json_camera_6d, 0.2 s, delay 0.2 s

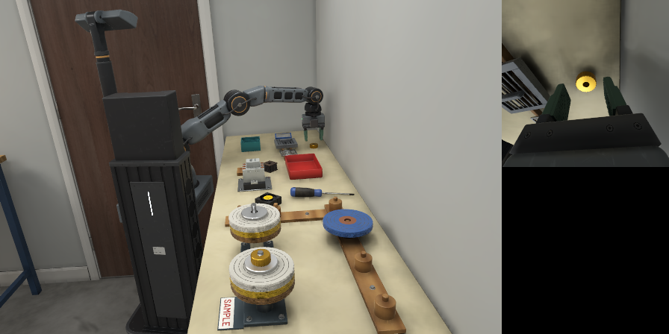R 282 -134 1694, 7 93 35, 100 -5 -7, 56. Base. Camera 535, -8 -93 -35
{"arm": {"position": [0.282, -0.134, 1.694], "rotation": [0.046, -0.354, 0.934, 0.996, -0.053, -0.069], "gripper": 0.056}, "base": [0.000, 0.000, 0.000]}

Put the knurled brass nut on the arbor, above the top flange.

{"arm": {"position": [0.284, -0.107, 1.700], "rotation": [0.046, -0.354, 0.934, 0.996, -0.054, -0.069], "gripper": 0.048}, "base": [0.000, 0.000, -0.001]}
